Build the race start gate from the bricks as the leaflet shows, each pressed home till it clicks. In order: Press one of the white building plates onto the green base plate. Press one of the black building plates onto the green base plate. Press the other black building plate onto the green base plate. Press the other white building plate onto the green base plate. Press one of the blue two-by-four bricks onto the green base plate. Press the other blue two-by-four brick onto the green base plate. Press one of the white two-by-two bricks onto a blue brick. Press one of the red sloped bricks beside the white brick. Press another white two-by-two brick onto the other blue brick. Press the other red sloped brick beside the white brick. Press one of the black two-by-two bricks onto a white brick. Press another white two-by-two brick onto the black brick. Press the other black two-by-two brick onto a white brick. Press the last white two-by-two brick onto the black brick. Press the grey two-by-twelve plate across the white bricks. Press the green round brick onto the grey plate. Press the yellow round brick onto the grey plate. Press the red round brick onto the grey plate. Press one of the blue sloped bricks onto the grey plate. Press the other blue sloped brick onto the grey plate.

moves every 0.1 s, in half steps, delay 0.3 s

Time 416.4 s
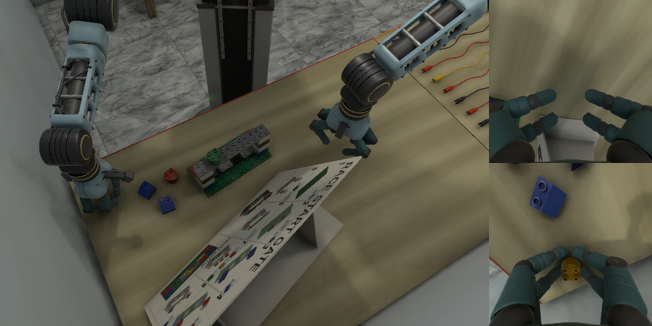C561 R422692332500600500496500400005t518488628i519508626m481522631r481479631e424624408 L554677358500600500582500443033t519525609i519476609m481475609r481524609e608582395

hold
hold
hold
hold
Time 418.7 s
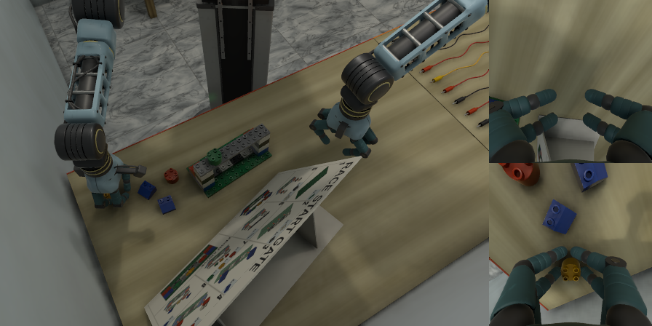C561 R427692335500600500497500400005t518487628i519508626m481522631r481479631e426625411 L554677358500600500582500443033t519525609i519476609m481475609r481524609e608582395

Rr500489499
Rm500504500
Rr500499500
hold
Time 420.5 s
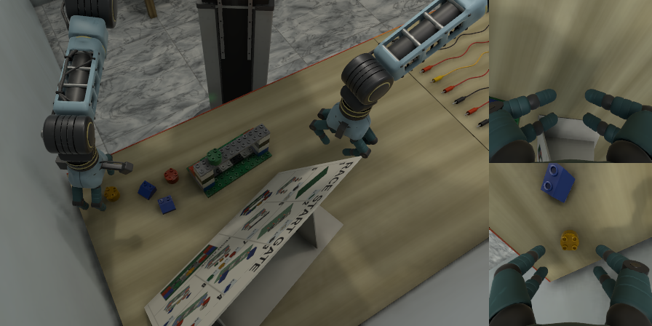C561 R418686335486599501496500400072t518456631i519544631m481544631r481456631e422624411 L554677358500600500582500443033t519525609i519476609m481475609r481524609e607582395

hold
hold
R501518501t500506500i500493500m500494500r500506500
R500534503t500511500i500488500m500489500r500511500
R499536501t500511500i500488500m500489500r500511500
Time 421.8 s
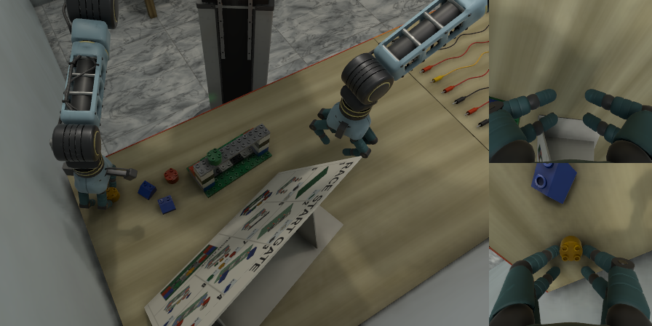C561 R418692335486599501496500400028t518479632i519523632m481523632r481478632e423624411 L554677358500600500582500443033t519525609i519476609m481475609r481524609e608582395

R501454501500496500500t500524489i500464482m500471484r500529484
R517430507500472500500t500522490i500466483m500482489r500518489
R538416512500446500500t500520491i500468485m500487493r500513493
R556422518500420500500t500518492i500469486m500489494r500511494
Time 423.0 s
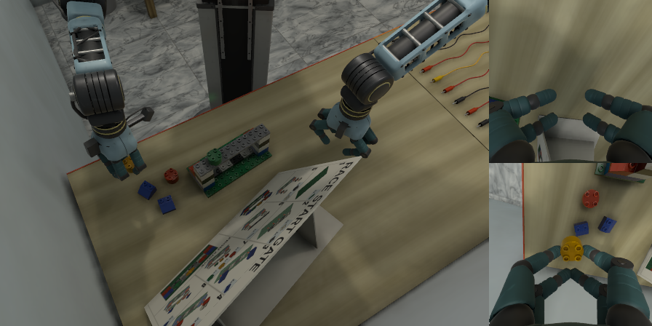C561 R437669340490599489576501435025t518482631i519523631m481506626r481495626e415624417 L554677358500600500582500443033t519525609i519476609m481475609r481524609e607582395

R574474522503394500500
R574476522501396499500
R572478521501396499500
R572480521503396497500
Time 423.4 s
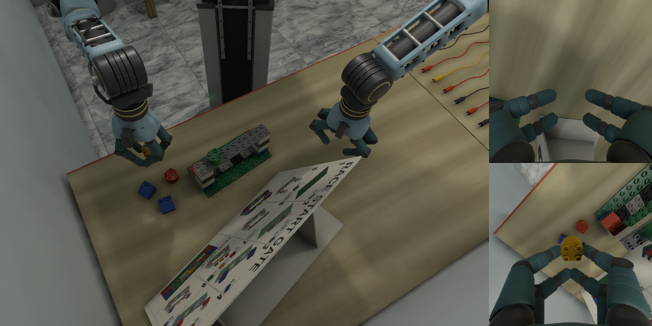C561 R450664344498599487600501494025t518482631i519523631m481506626r481495626e411622415 L554677358500600500582500443033t519525609i519476609m481475609r481524609e607582395

R572482521504396498500
R574484522503396497500
R573486520503396497500e524484455
R573488520503396497500e530484454
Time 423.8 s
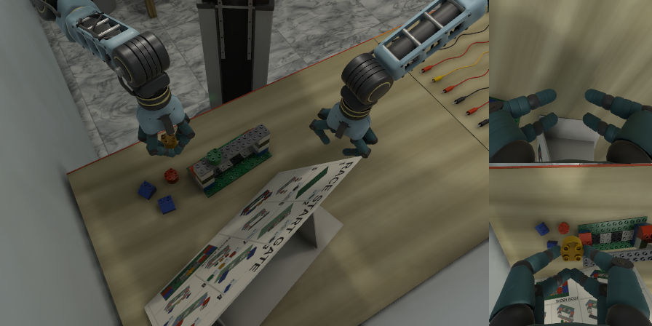C561 R464660347506599489583501556025t518482631i519523631m481506626r481495626e409620409 L554677358500600500582500443033t519525609i519476609m481475609r481524609e607582395

R572492521503396497500e537484452
R572496521503396497500
R572500521503398497500
R568508520501404499500
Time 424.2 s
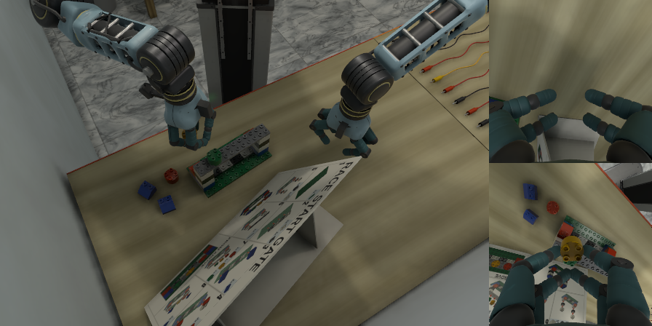C561 R477658351511599497533499595025t518482631i519523631m481506626r481495626e413617400 L554677358500600500582500443033t519525609i519476609m481475609r481524609e607582395

R561518519501414499500
R546534514501434499500
R529546510500456497500
R513548506500476497500t500517494m500490495r500510495
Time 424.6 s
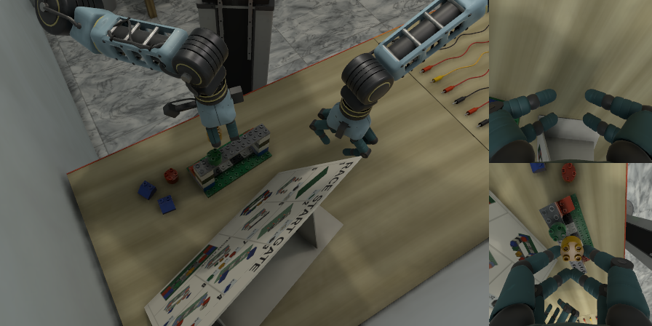C561 R491658355511599506470497595025t518482631i519523631m481506626r481495626e421613392 L554677358500600500582500443033t519525609i519476609m481475609r481524609e607582395

R504540504
R500524503
R497510503
Ri500471487
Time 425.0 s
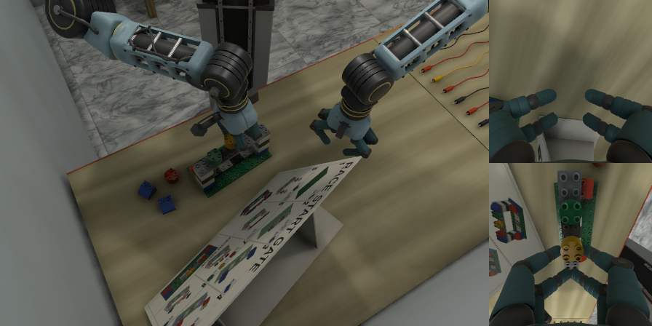C561 R497665356509599511441496581025t518481631i519523631m481506626r481495626e426612389 L554677358500600500582500443033t519525609i519476609m481475609r481524609e607582395

Rt500517494
hold
hold
hold
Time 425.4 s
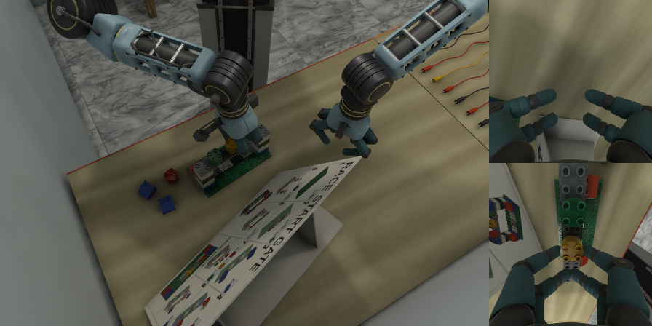C561 R497668356509599510440497580025t518481631i519522631m481506626r481494626e427613390 L554677358500600500582500443033t519525609i519476609m481475609r481524609e607582395

R497508503500504500500t500516494i500472488m500491496r500509496
R498516506497506500500
R498520506
R497518503497500500500
R499520501500498500500
R499520501
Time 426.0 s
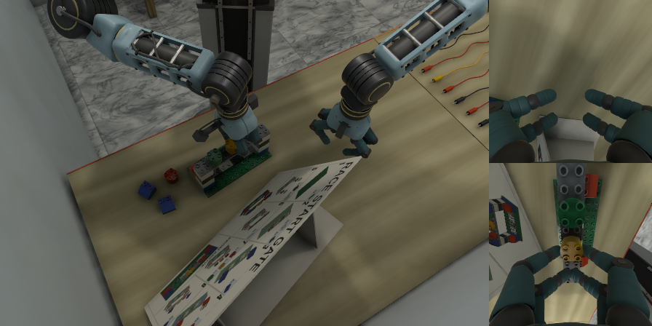C561 R497670357509599510442497581025t518481631i519522631m481506626r481494626e426613390 L554677358500600500582500443033t519525609i519476609m481475609r481524609e607582395

hold
Rt500518493i500471488m500489494r500511494
Rt500519492i500470487m500487493r500513493
Rt500520492i500469486m500487492r500513492
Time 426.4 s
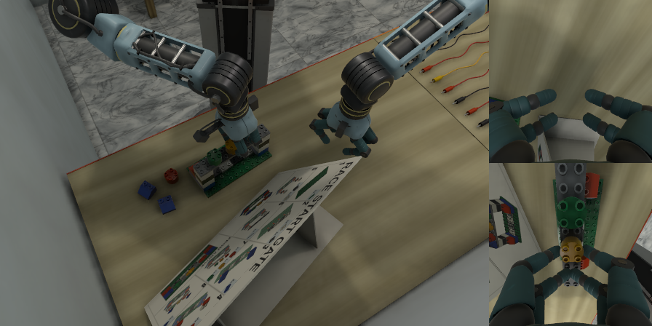C561 R497671357509599508441498581025t518481630i519522631m481506627r481494627e427613390 L554677359500600500582500443033t519525609i519476609m481475609r481524609e607582395

Ri500467486m500486492r500514492
Rt500521492i500466485m500485491r500515491
Ri500465484m500484491
Rr500516491
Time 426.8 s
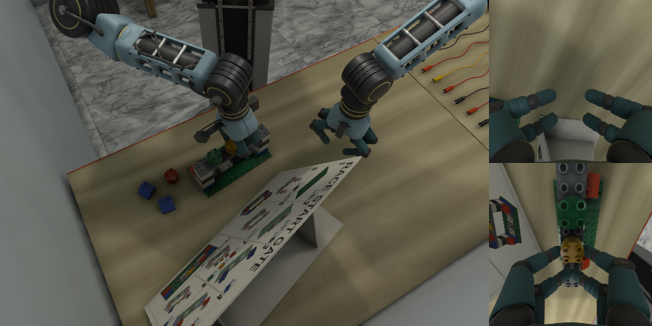C561 R498671357508599508441498581024t518482630i519523631m481505626r481495626e427613390 L554677359500600500582500443033t519525609i519476609m481475609r481524609e607582395

hold
Rt500516494i500473489m500488493r500512493
R497512503t500506499i500490498m500496498r500504498
R497508503t500499500i500501500m500501500r500499500
R497502503t500497500i500503500m500503500r500497500
R496494502t500495500i500505500m500505500r500495500
Rt500489500i500510500m500517503r500482503
R497494503t500490501i500508500m500518504r500481504
Rt500495501i500502500m500516503r500484503
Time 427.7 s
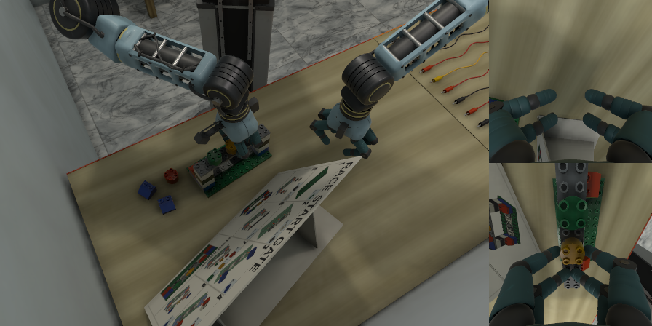C561 R498672357508599509441498581030t518479630i519526631m481508627r481492627e427613391 L554677358500600500582500443033t519525609i519476609m481475609r481524609e607582395

R499492501i500498500m500510502r500491502
R499474501r500495501
R496454502500504500500
R489438501500524500500m500502500r500498500e490498502
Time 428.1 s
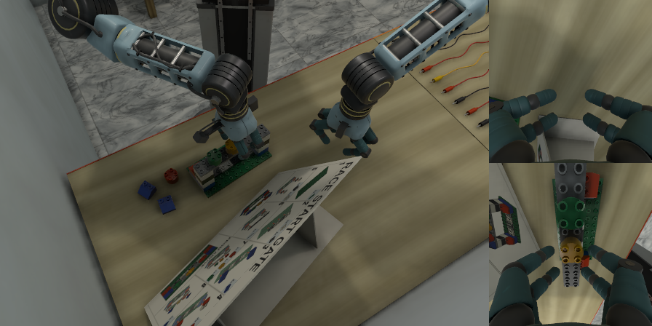C561 R497671357509599509441498581046t518470631i519532631m481525630r481474630e426613391 L554677358500600500582500443033t519525609i519476609m481475609r481524609e608582395

R482436500500550500500
R473450500500576500500r500499500
R466470499501592501500
R462486498503602500500
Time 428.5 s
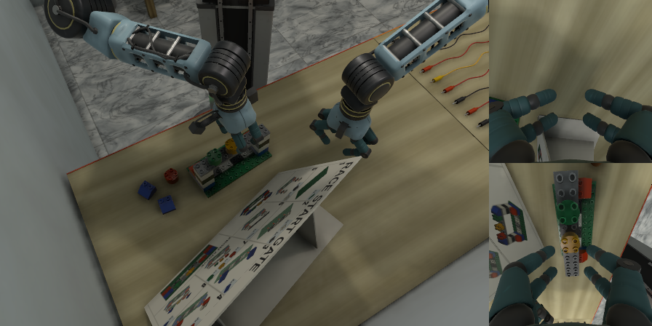C561 R496663356510599508448498586044t518470631i519531631m481529631r481471631e425613390 L554677358500600500582500443033t519525609i519476609m481475609r481524609e607582395

R463496497503604500500
R463500497501606501500e491528546
R463504497501606501500e499528547
R463506497501606501500e501526547
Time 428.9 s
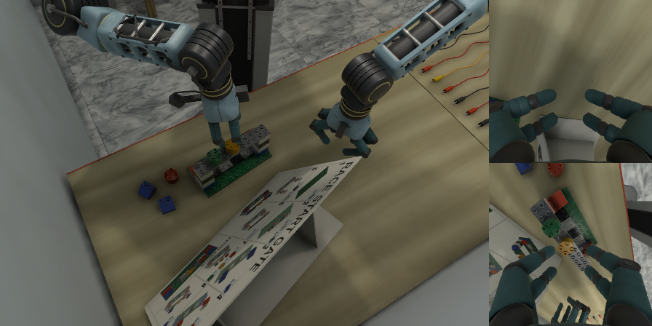C561 R491657356513599502502497600044t518470631i519530631m481530631r481470631e421615395 L554677358500600500582500443033t519525609i519476609m481475609r481524609e607582395

R464508498500604503500e506524545
R464508498500604503500
R464510498499604501500
R464512498500604500500
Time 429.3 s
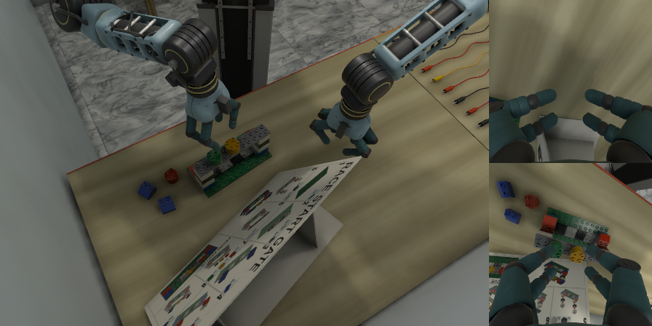C561 R485658355512599495563496578044t518470631i519530631m481530631r481470631e420620403 L554677358500600500582500443033t519525609i519476609m481475609r481524609e607582395

R464512498501604501500
R464514498501606501500
R463516497500606503500
R463516497500604503500e540514533
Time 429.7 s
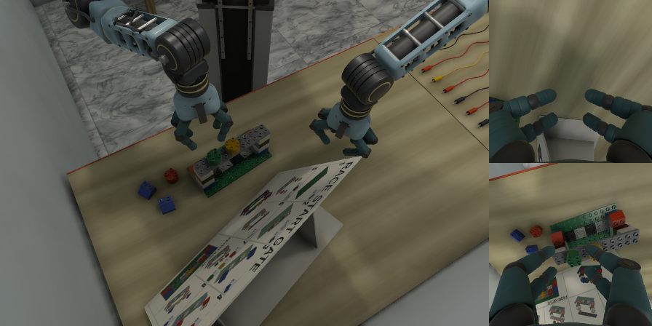C561 R478660354506599489597497524044t518470631i519530631m481530631r481470631e422624411 L554677358500600500582500443033t519525609i519476609m481475609r481524609e607582395

R464516495500604503500
R466518496500604503500
R466520496500604503500
R463522497500604503500
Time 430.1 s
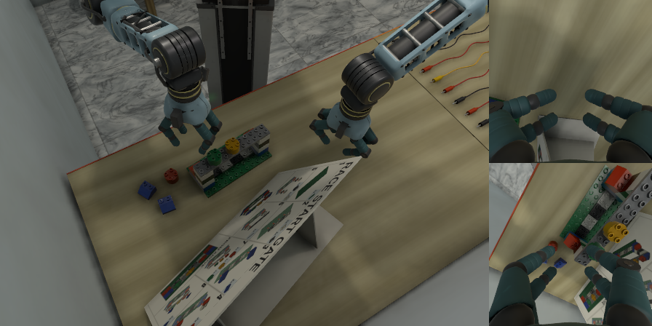C561 R472663353498599489591498459044t518470631i519530631m481530631r481470631e427627417 L554677358500600500582500443033t519525609i519476609m481475609r481524609e607582395

R463522497500604503500
R463524497500606503500
R464526495500606503500
R464530495500604503500
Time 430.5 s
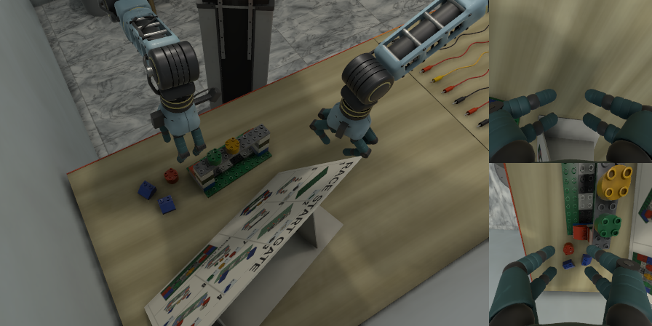C561 R465667352490599494548499412044t518470631i519530631m481530631r481470631e435628421 L554677358500600500582500443033t519525609i519476609m481475609r481524609e607582395

R466534496500602503500e524494491
R466536496500596503500e511496488
R469540496500588503500e495498485
R474548499500570503500e495498488
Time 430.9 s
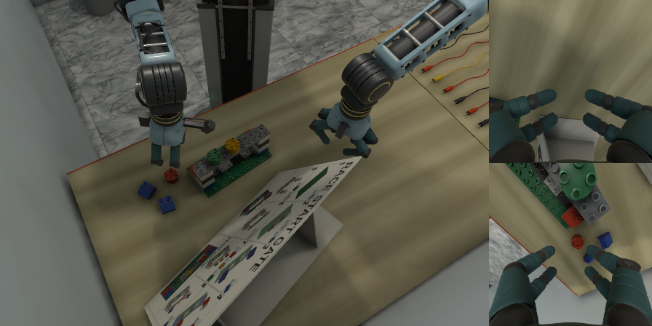C561 R459672351488599502484500401044t518470631i519530631m481530631r481470631e443627422 L554677358500600500582500443033t519525609i519476609m481475609r481524609e607582395

R482554500499550501500
R489550501499528501500
R494540500
R499522501
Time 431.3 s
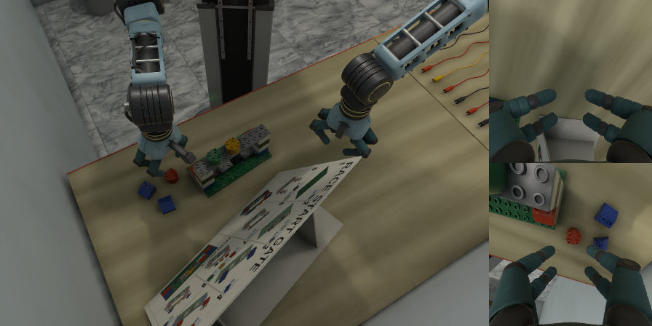C561 R454680350489599509438500422044t518470631i519530631m481530631r481470631e444627420 L554677358500600500582500443033t519525609i519476609m481475609r481524609e607582395

R499510501499500499500
hold
hold
hold
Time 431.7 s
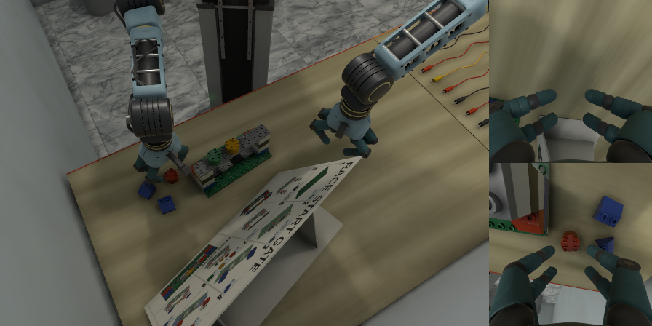C561 R453686350489599510431500428044t518470631i519530631m481530631r481470631e444627420 L554677358500600500582500443033t519525609i519476609m481475609r481524609e607582395

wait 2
R499510501
R497524500
R497530500
R497526500
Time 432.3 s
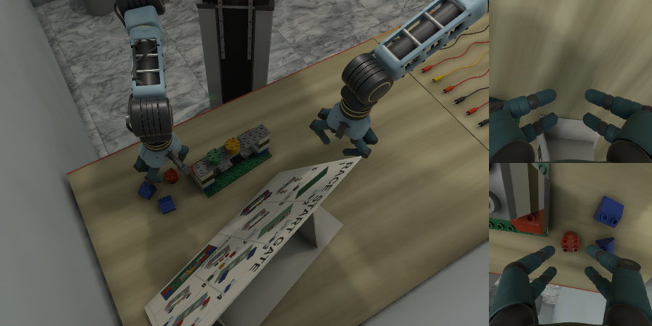C561 R453686350490599509431500427044t518470631i519530631m481530631r481470631e444627420 L554677358500600500582500443033t519525609i519476609m481475609r481524609e607582395

R499516501
hold
hold
hold
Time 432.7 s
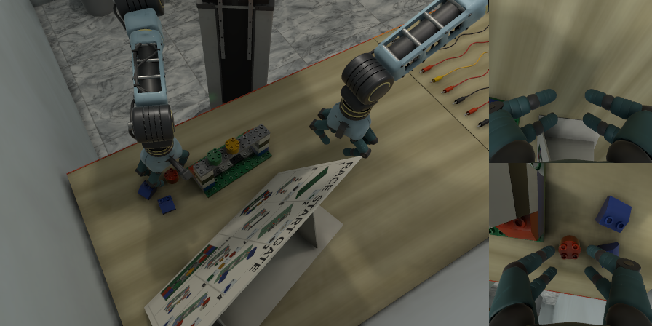C561 R453691350490599510431500427044t518470631i519530631m481530631r481470631e444626419 L554677358500600500582500443033t519525609i519476609m481475609r481524609e607582395

R499500501t501506500i500494500m500494500r500506500
R499502501t501512500i500488500m500488500r500512500
Rt500512500i500488500r500512500
Rt500503499i500495499m500496499r500504499
Rt500511495i500481493m500484494r500516494
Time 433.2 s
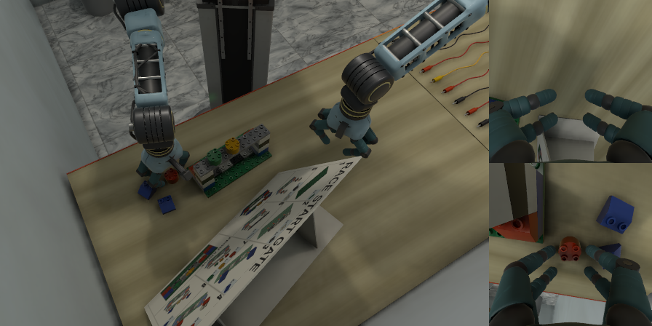C561 R453692350490599509431500427038t518474631i519528631m481527631r481473631e444626419 L554677358500600500582500443033t519525609i519476609m481475609r481524609e607582395

R497496503t500521490i500467484m500471485r500528485
R497478503t500526487i500462478m500467480r500533480
R499452501500496500500t500525488m500479486r500521486
R507420504500476500500t500526488i500459477m500479487r500521487
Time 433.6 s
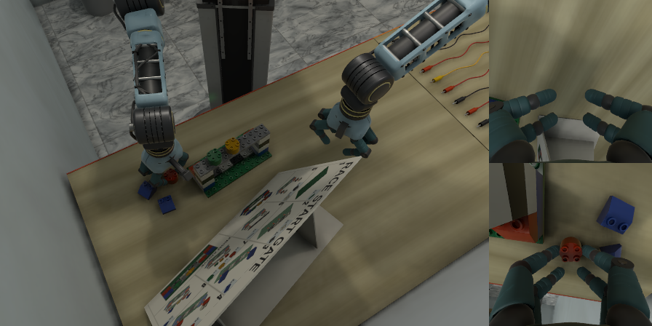C561 R453692350490599509431500427026t519480630i519522631m481513628r481487628e444626419 L554677358500600500582500443033t519525609i519476609m481475609r481524609e607582395

R517400507500452500500
R530402511501426501500
R539416513501408501500
R542436513503398500500
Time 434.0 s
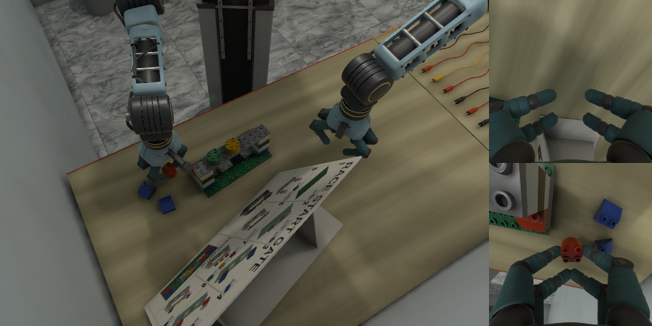C561 R454682350489599508437500422025t519481630i519522631m481505625r481495625e444627420 L554677358500600500582500443033t519525609i519476609m481475609r481524609e607582395

R541448515503394500500
R541460515503394500500
R542466516503394500500
R542472516503394500500
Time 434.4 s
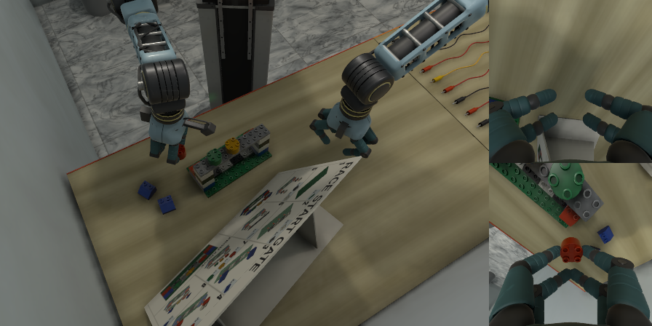C561 R461668351486599501488500401025t519481630i519522631m481505625r481495625e440627421 L554677358500600500582500443033t519525609i519476609m481475609r481524609e607582395

R541476515501394499500
R541480515501394499500
R541482515501396499500
R541484515503396500500
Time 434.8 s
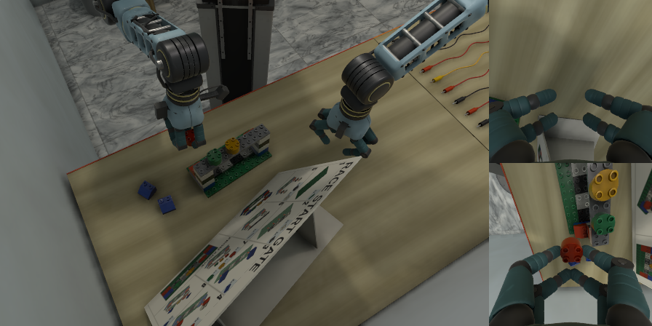C561 R469662354487599493551501414025t519481630i519522631m481505625r481495625e434627418 L554677358500600500582500443033t519525609i519476609m481475609r481524609e607582395

R540486512503396500500
R540488512503396497500
R539490513503396497500
R539490513503396497500
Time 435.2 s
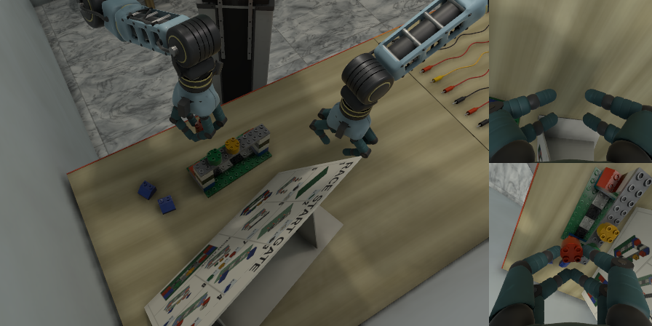C561 R476659356493599487593502463025t519481630i519522631m481505625r481495625e427626414 L554677358500600500582500443033t519525609i519476609m481475609r481524609e607582395

R539492513501396499500
R540496512501396499500
R540498512501396499500
R540498512503394497500t500525489i500459476
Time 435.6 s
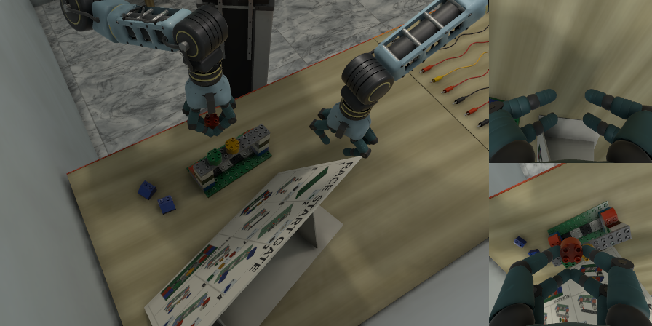C561 R484657358502599488596501527025t519481630i519522631m481505625r481495625e423623408 L554677358500600500582500443033t519525609i519476609m481475609r481524609e607582395

R540500512503394497500
R540502512503396497500
R542504513501396499500
R542508513501396499500e525478463
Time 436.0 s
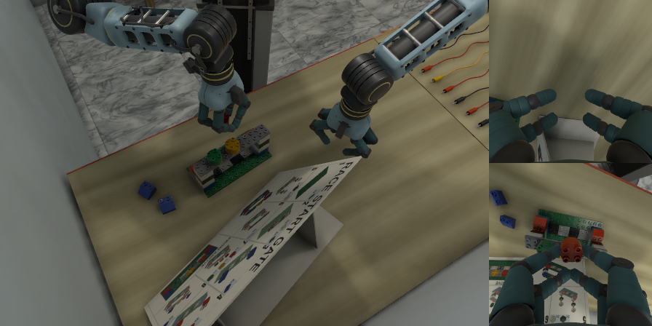C561 R492657360509599493560500580025t519481630i519522631m481505625r481495625e421619400 L554677358500600500582500443033t519525609i519476609m481475609r481524609e607582395

R540512512503396497500
R538514512503402497500
R533518511501412499500
R527528508501428499500
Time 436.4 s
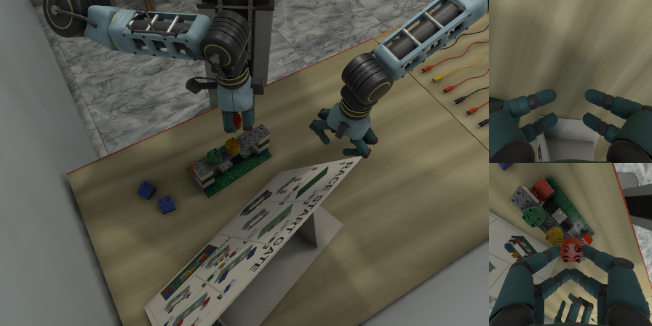C561 R500659362512599502499499600025t519481630i519522631m481505625r481495625e423614393 L554677358500600500582500443033t519525609i519476609m481475609r481524609e607582395

R520536507501446499500
R512538505501468499500
R504532504
R497520503499496499500
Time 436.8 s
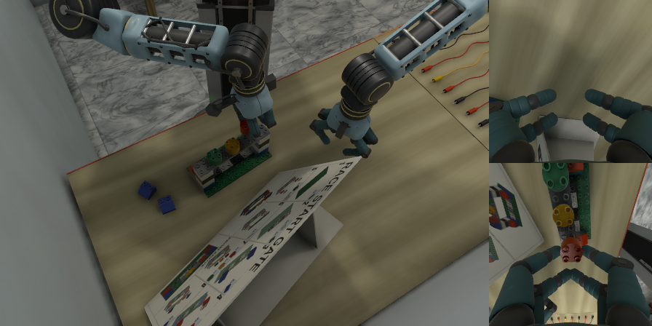C561 R506663363510599509449497586025t519481630i519522631m481505625r481495625e429611387 L554677358500600500582500443033t519525609i519476609m481475609r481524609e607582395

R497510503
R497502503
hold
hold
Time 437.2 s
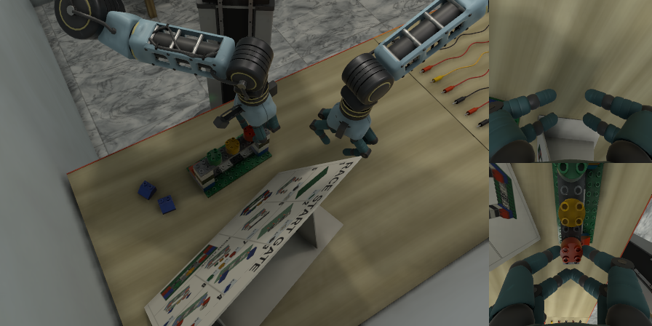C561 R507668363509599510441497580025t519481630i519522631m481505625r481495625e431611387 L554677358500600500582500443033t519525609i519476609m481475609r481524609e607582395

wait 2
R494508500501500501500
R493516499
R496520502
R499518501
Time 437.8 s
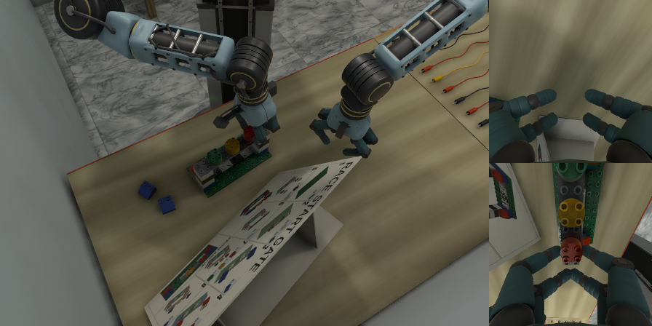C561 R507668364509599510441497581025t519481630i519522631m481505625r481495625e431611387 L554677358500600500582500443033t519525609i519476609m481475609r481524609e607582395

R500520503
R499520501
Rt500526488i500460478
hold
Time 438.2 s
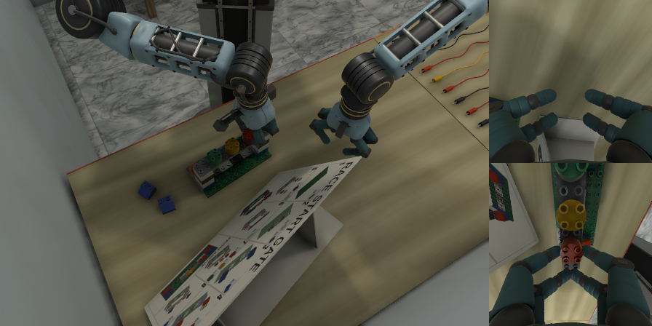C561 R506671363508599511441496581025t519481630i519522631m481505625r481495625e432611388 L554677359500600500582500443033t519525609i519476609m481475609r481524609e607582395

hold
hold
hold
R497512503t500519492i500468485m500484490r500516490
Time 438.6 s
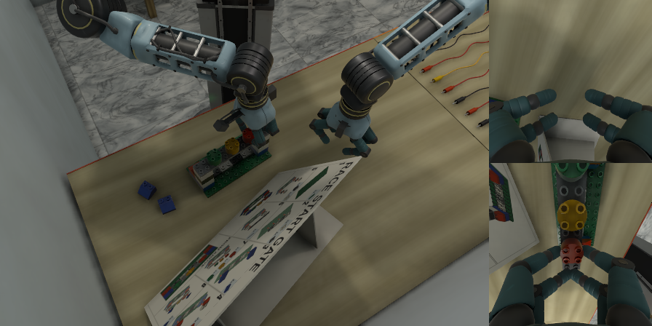C561 R506671363508599510441497581024t519482629i519522631m481505625r481495625e432611388 L554677359500600500582500443033t519525609i519476609m481475609r481524609e607582395

R497508503t500507498i500488497m500494497r500506497
R497504503t500499500i500501500m500501500r500499500
R497500503t500497500i500503500m500503500r500497500
R499498504t500495500i500504500m500504500r500495500
R499494504t500481501i500517500m500523504r500476504
Rt500476502i500522500m500532505r500468505
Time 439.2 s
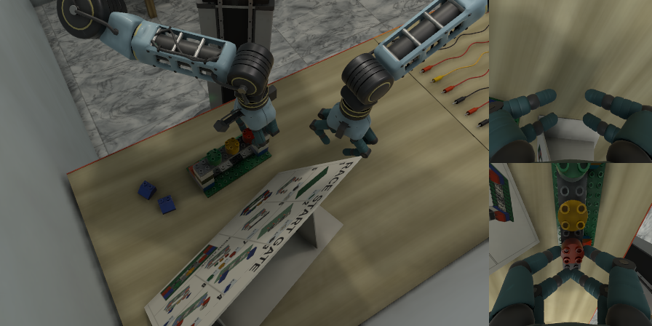C561 R506671363508599510441496581027t518481629i519524631m481506626r481494626e432611387 L554677358500600500582500443033t519525609i519476609m481475609r481524609e607582395

R497492503500500500500t500482501i500515500m500529504r500471504
R499474501m500519502r500482502
R494452498500504500500i500501500r500491501
R475434483500524500500m500505500r500495500
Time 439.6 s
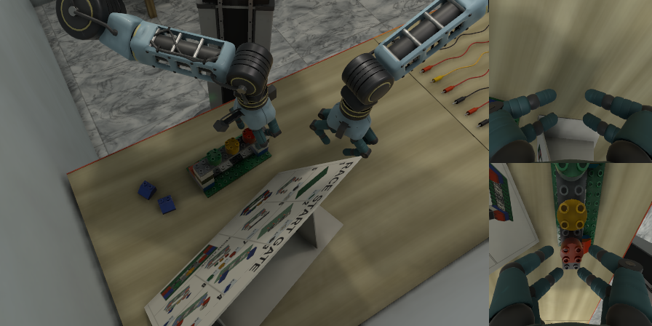C561 R507671363508599511441496581058t518464631i519538631m481524629r481475629e432611388 L554677358500600500582500443033t519525609i519476609m481475609r481524609e607582395

R448428465500550500500
R423442445499576501500e445500508
R405462432499594501500m500501500
R396486424499604501500
